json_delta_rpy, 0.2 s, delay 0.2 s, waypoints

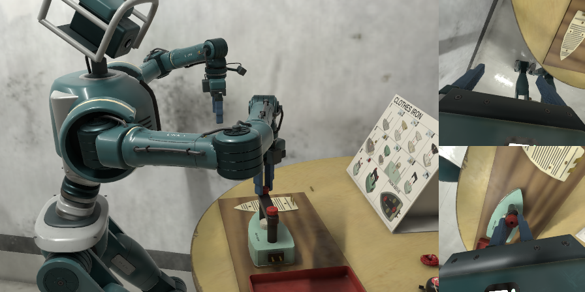R 414 -106 929, -1 0 -100, 81 59 0, 25. L 341 297 1008, 0 1 -100, 0 -100 -1, 110. Base. Camera 203 -1235 1467, 9 93 -35, 99 -10 -4

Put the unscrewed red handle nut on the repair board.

{"right": {"position": {"x": -0.1, "y": -0.3, "z": 2.3}, "rotation": {"roll": 0.1, "pitch": -0.4, "yaw": 54.6}, "grip": 0.00}, "left": {"position": {"x": -0.5, "y": 0.1, "z": -0.2}, "rotation": {"roll": -0.4, "pitch": -0.1, "yaw": 0.1}}, "base": {"forward": 0.3, "left": 0.1, "turn_left": 0.0}}
